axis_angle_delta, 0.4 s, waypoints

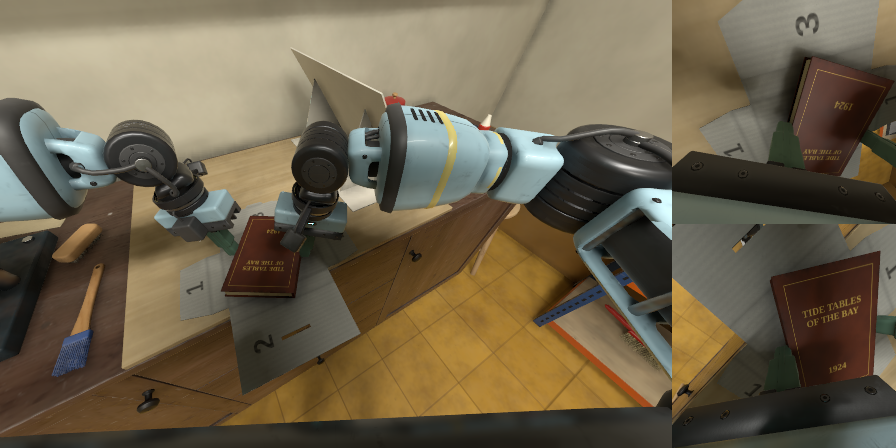R 468 49 51, 1 21 -98, 6 98 21, 0. L 475 192 54, -3 -22 -98, -6 -97 22, 0. Base. Head -2 48. Camera 209 -3 411, 67 -2 -74, -4 -100 0

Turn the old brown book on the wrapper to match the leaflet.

right position: -1.9 1.2 0.4; rotation: 0.13 -0.02 -0.99 16.3; gripper: 0.0
left position: 1.8 -1.3 0.3; rotation: -0.10 -0.01 -0.99 16.9; gripper: 0.0
base: 0.0 0.0 0.0
head: -0.1 0.0
